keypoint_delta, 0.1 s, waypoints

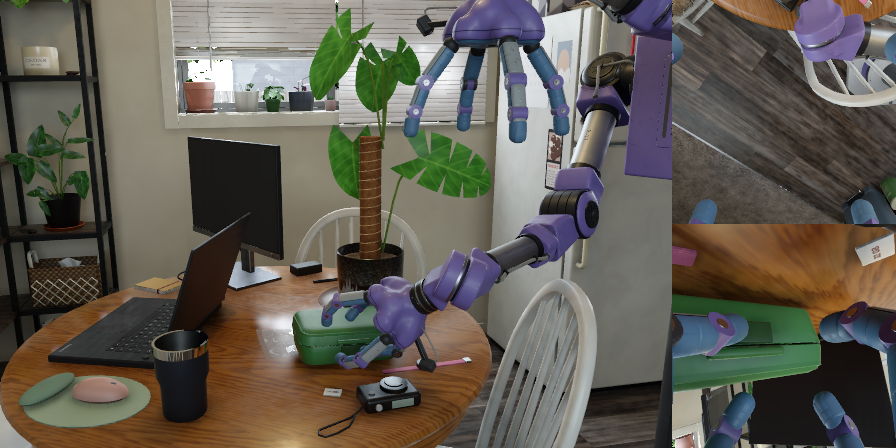R 19 461 1058, -70 56 44, -69 -70 -20, 84, tips 0 -52 178, 51 0 179, 0 51 179, -52 0 179. L 216 47 842, -1 100 0, -9 0 100, 195, tips 0 110 179, 110 0 179, 0 -110 179, -110 0 179. Camera 1299, 0 22 98, 100 1 0

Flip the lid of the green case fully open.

R497464517496498499502505498t500500500i499500499m500499500r500500500 L500500500
